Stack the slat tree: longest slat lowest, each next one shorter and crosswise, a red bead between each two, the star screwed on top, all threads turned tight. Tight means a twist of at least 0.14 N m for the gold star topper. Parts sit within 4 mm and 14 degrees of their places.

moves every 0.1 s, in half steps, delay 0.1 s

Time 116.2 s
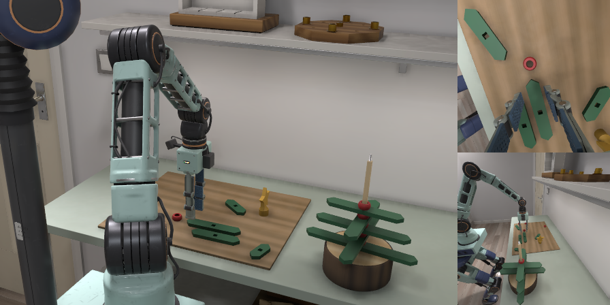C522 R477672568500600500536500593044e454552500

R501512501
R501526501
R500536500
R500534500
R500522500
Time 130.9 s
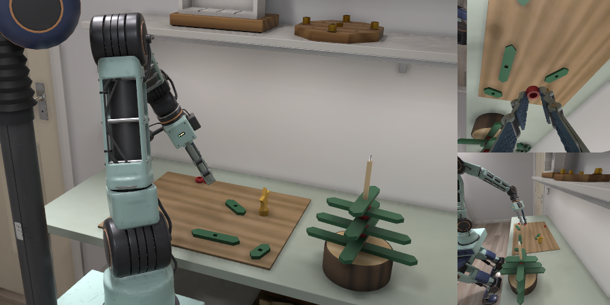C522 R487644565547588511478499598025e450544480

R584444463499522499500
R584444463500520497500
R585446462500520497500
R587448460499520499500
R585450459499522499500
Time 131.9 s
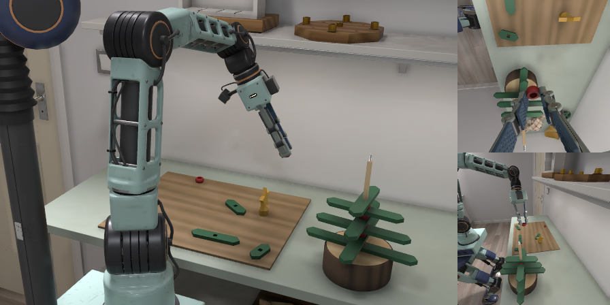C522 R537614540547588491519500598025e460541471

R588456453499520499500
R587460452499520499500
R587462449499518499500
R588466450500512497500
R587470449500510497500
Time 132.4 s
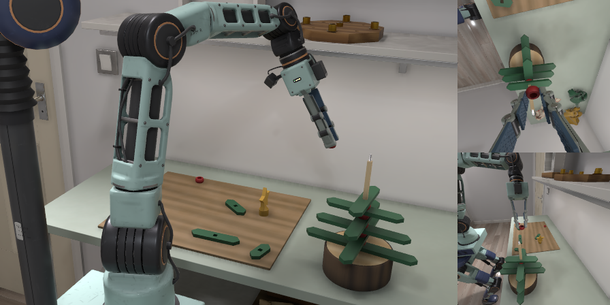C522 R561603527545588483536500593025e466543479

R580480450
R569492459
R544506471
R521516485
R507512496
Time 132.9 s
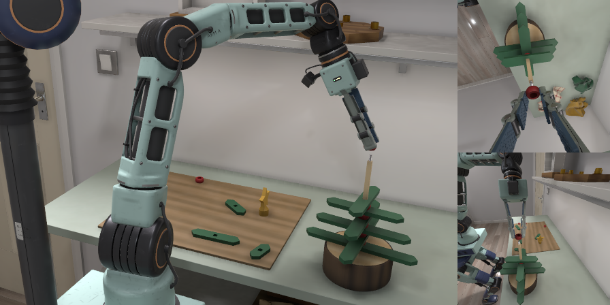C522 R576602517545588482538500593025e471545482

R501504499500502500500
hold
hold
R500508500
R500516500
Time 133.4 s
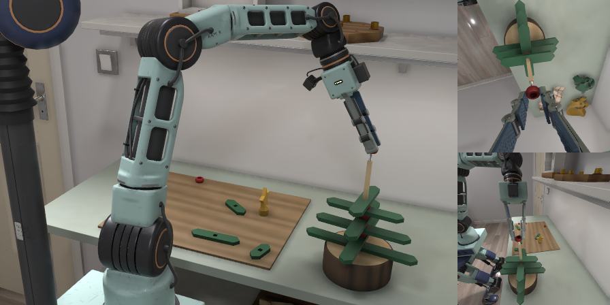C522 R576603517545588481539500592025e471545482

R499520501
R499522501
R500528500
R501536501
R500556500
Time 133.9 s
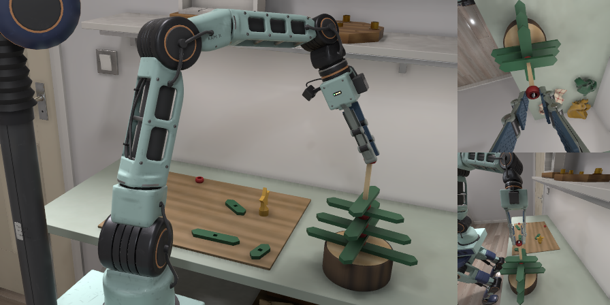C522 R576610517545587481539500592025e471545482

R500574500
R500582500
R500576500
R500554500
R500530500
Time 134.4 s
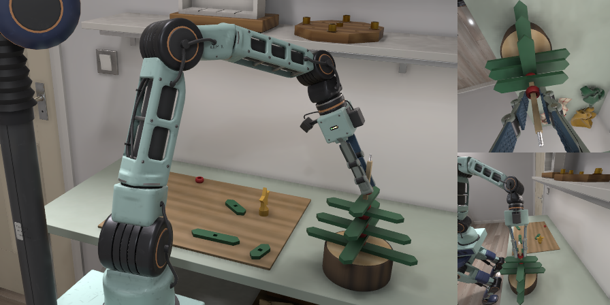C522 R576630517545587481539500592025e472547486

R500514500
hold
hold
R500500500500500500519
hold
hold
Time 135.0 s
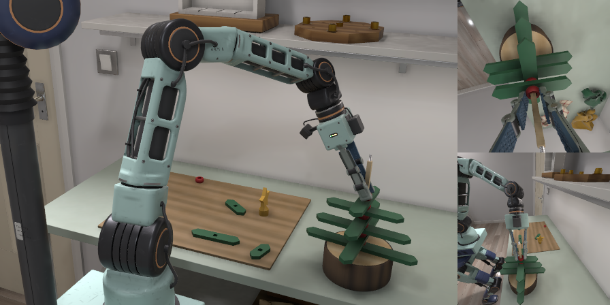C522 R576632517545587481538500592028e472547487

hold
hold
hold
R497498500
R489494505
R476488510
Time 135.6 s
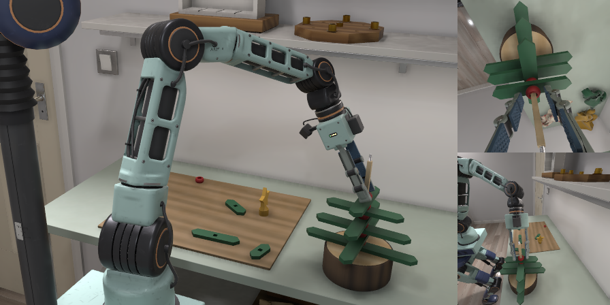C522 R575631517545587481538500592044e471547486

R452484519501500501500
R426486527503500503500
R410496534501500507500
R405510537503500511500
R405520537504500516500
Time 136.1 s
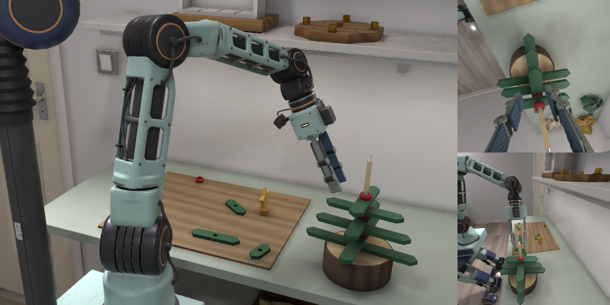C522 R558629524542589483538500592044e466544480

R405524534507500518500
R406530535508500520500
R409534535508498520500
R409540535505498520500
R410542534507500518500
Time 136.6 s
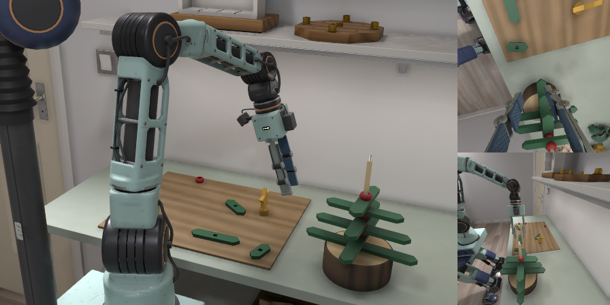C522 R532637534527596489537500593044e462542476

R412546533508500520500
R413546531508498520500
R415550533507498518500
R417556533507500518500
R422562529507500518500e490508530
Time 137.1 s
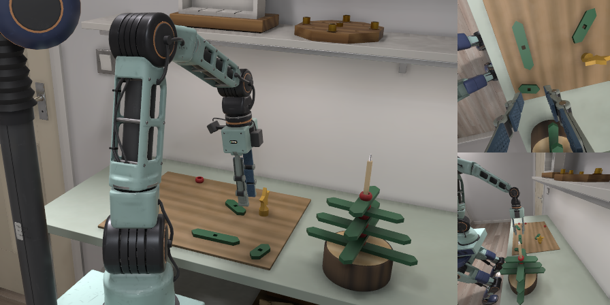C522 R506652544509599496537500593044e460543479

R427566526507500516500
R439572523505500511500
R456572518503500509500
R474556511
R489536505
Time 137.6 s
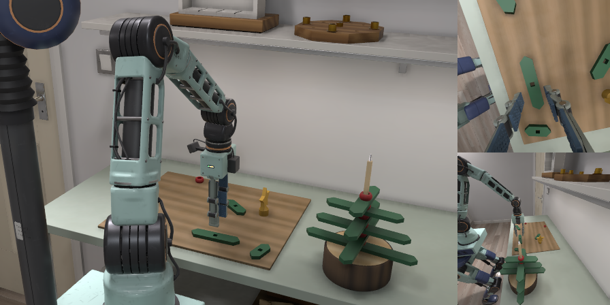C522 R492670550500600499537501593044e458547489

R497516500
hold
R501500499
hold
R500502500
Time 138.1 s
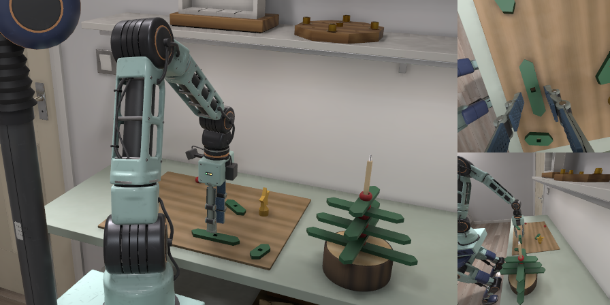C522 R492672550500600500537500593044e458547490

R499514501
R497526500
R499534499
R499534499
R500524500
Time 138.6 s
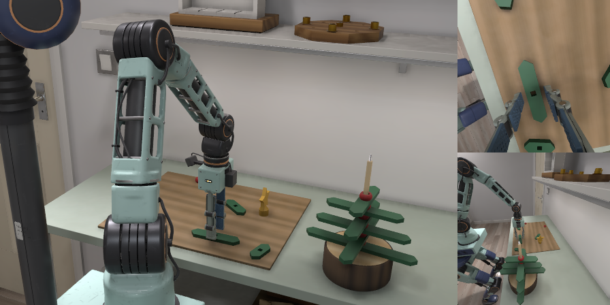C522 R491678550500600500537500593044e458548493

R500510500
R500502500
hold
R500500500500500500476
hold
hold
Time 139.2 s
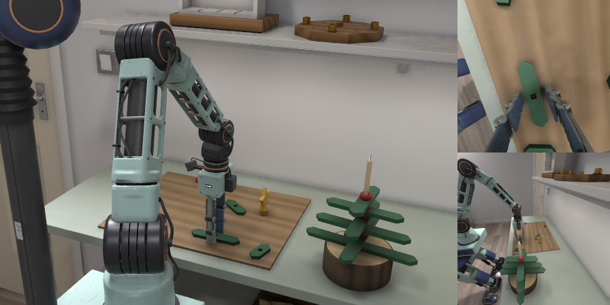C522 R491680550500600500537500593041e459550495

hold
hold
hold
hold
hold
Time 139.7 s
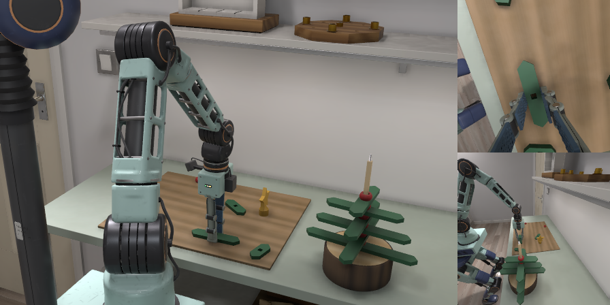C522 R491680550500600500537500593029e459550495

R500486500
R503466500
R511438497
R520416492500500500500
R531404486500502500500
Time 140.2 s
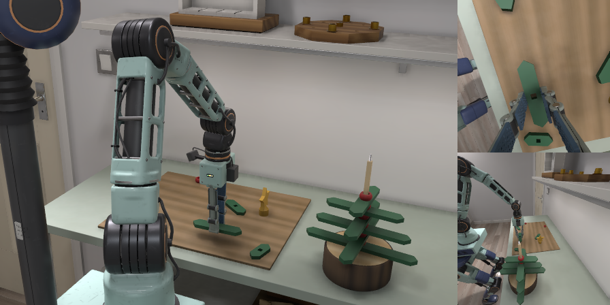C522 R493670549500600500537500593029e459547491

R543404484
R553408482499504501500
R560410478499506501500
R564414477
R568418476499504499500
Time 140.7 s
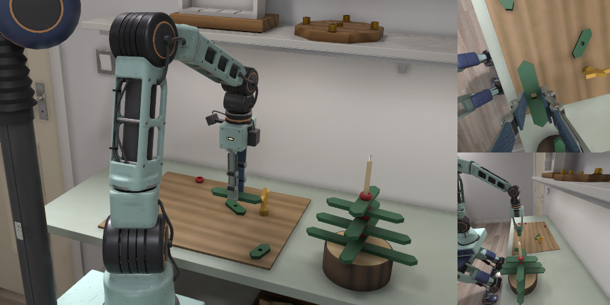C522 R506645544499600501540500592029e461542476

R571422476499506499500
R571426473499506499500
R575426471499504499500
R578428471499504501500
R580434473499506501500
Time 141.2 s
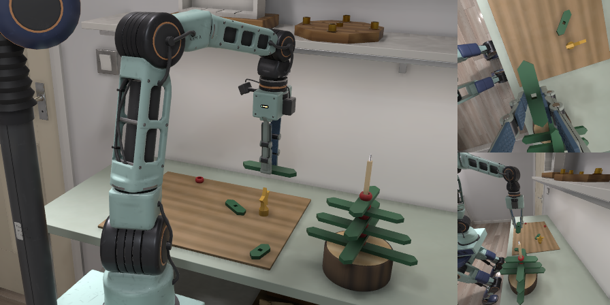C522 R528621536499600501544500590029e465542475

R584438472499506499500
R584438469499504499500
R588442467500504500500
R591448467500506500500
R592454466
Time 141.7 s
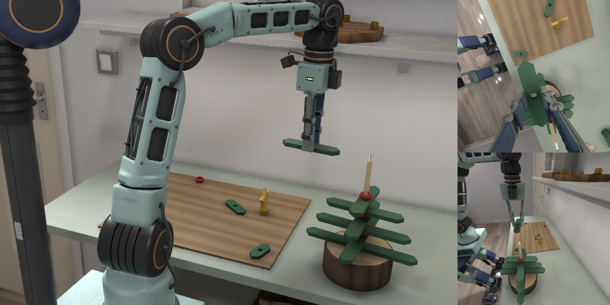C522 R551604527499600500549500587029e475547484

R597462465499504499500
R598474463
R588496467501502499500
R574514473
R548524484
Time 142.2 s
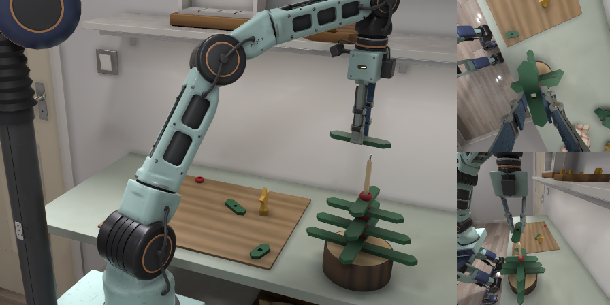C522 R574599517499600500551500586029e495556490

R524528493
R506518497499500499500
hold
hold
hold
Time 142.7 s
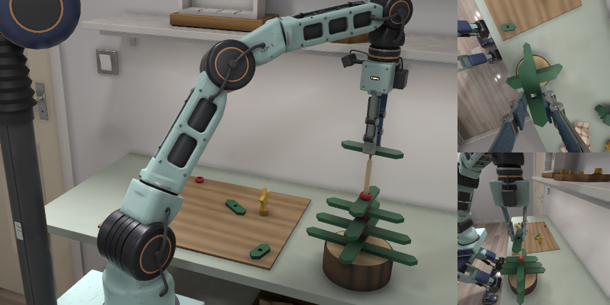C522 R577603516500600500551500586029e497557490

hold
R500504500
R500510500
R500512500
R500512500
R499512501
R499512501
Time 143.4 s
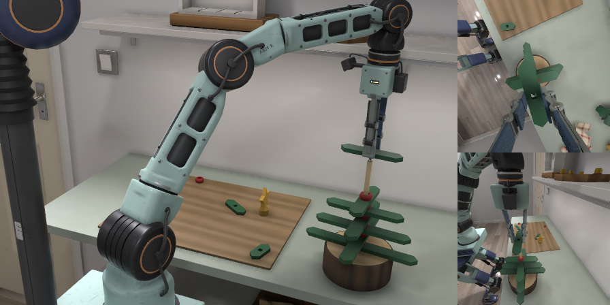C522 R577606516500600500551500586029e495557491

R500510500
R501510499e496502507
R500510500
R499512501
R500510500
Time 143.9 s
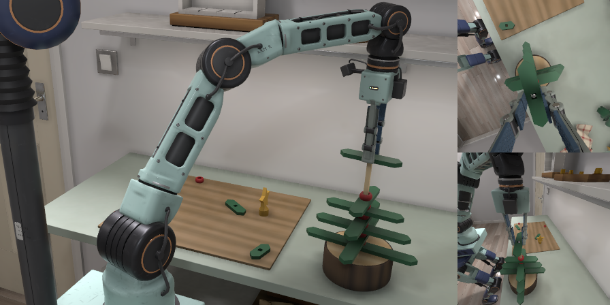C522 R577609516500600500551500586029e495557491

hold
R500502500
hold
hold
R500510500
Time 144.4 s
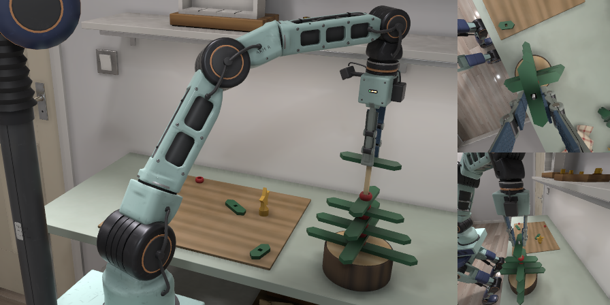C522 R577610516500600500551500586029e494557492

R500524500
R500544500
R500558500
R500564500
R501558501
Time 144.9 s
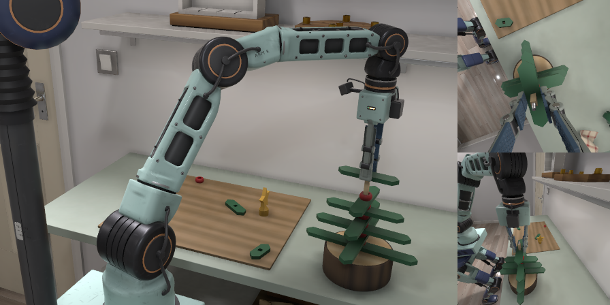C522 R577623516500600500551500586029e493556493

R500540500
R500524500
R500510500
hold
hold
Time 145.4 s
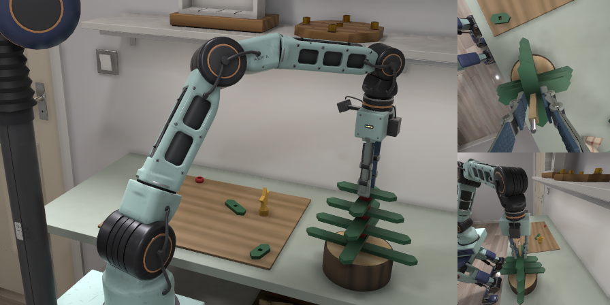C522 R577629516500600500551500586029e492556493

R500500500500500500515
hold
hold
hold
R499498501
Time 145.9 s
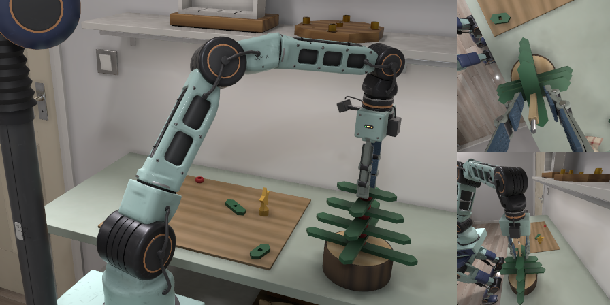C522 R577629516500600500551500586044e492556493

R491490506
R480480514
R459472532499498499500
R438470551499494499500
R426478564499488496500
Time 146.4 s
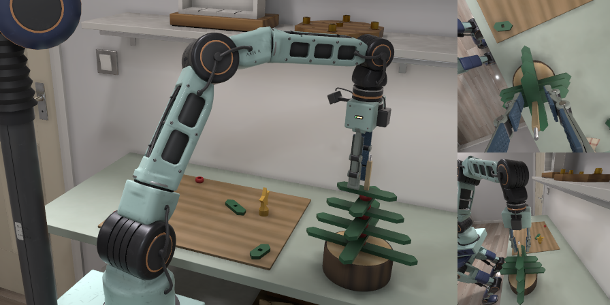C522 R570624522501600500550500587044e488554493

R423490570497482494500
R423500575496474493500
R424508577497470491500
R427514577496468490500
R427518577497466489500
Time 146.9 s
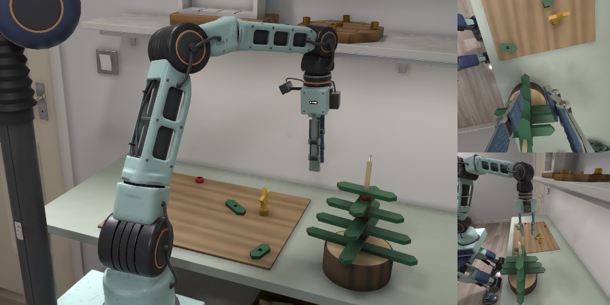C522 R548624544509600497527500596044e472549492

R427522580497466489500
R428522578500466489500
R431526575500466489500
R432528577500466489500
R431530578502466490500
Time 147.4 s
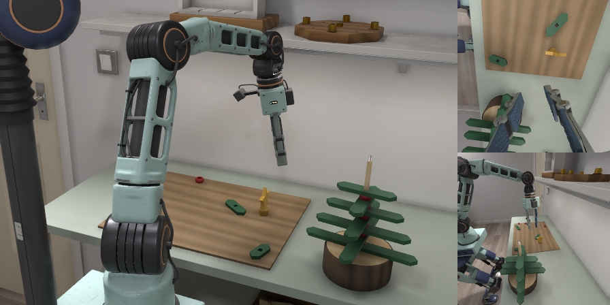C522 R531630563520598500498500600044e465549493

R431530581503466489500
R432530580503466489500
R434532578504464490500e469514525
R435534580506464489500e469514525
R435536580506466489500
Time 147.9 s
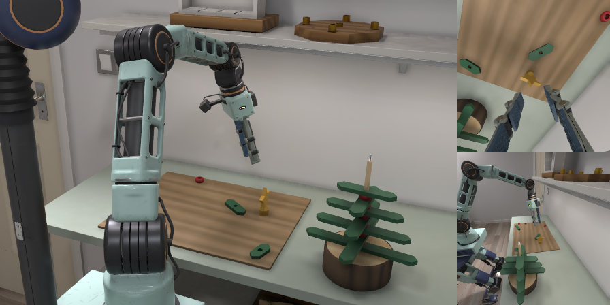C522 R511639587529595511462501593044e456553501

R437536581507466490500
R438536580507466490500
R438538580510466490500
R438540580509466492500
R442542578509468492500
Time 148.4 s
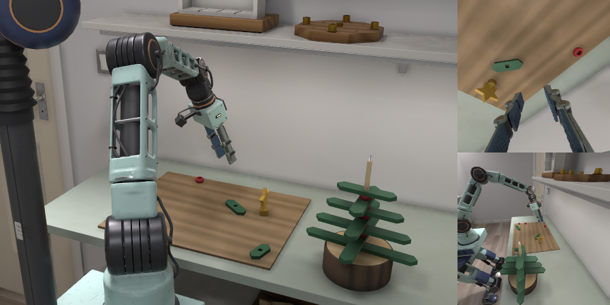C522 R495649607532591525437500578044e451557508

R442544581509472494500
R444546580507478496500
R448552576507482496500
R454558567506488497500
R462560559503494500500
